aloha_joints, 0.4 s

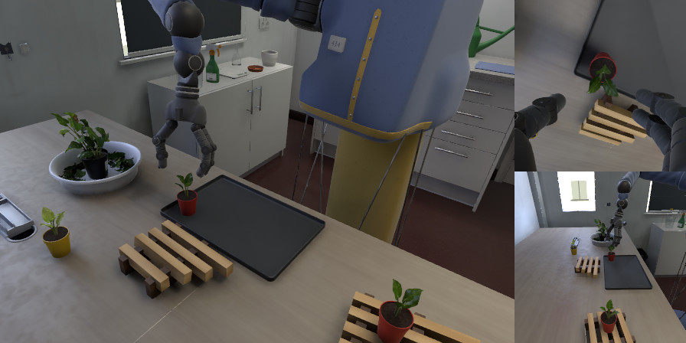R joints 108 42 -115 129 -61 -11 49, 652 -132 164, 24 17 -96, -55 83 1, 94, tips 0 -59 176, 15 57 178, -15 57 178. Torso joints 668. Camera 1048 593 626, -58 -63 -51, -75 66 4
[1.877, 0.737, -2.002, 2.244, -1.066, -0.187, 0.863, 0.61, 0.000, -0.059, 0.176, 0.015, 0.057, 0.178, -0.015, 0.057, 0.178, 0.668]

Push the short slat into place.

[1.857, 0.588, -1.979, 2.046, -1.093, -0.161, 1.039, 0.62, 0.000, -0.060, 0.176, 0.015, 0.058, 0.178, -0.015, 0.058, 0.178, 0.668]
